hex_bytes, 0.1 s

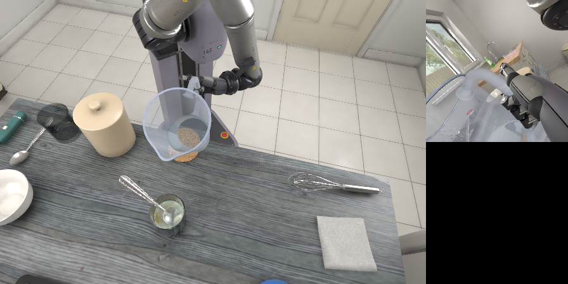R -35 458 397, -40 -4 -92, -92 -2 40, 0, tips 46 84 66, 19 35 50, 5 37 44, -10 36 42. Camera 684, 3 85 52, 100 -4 0

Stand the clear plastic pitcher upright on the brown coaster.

7C38557987FF8AD818FFF800800800800800800800800800800800800
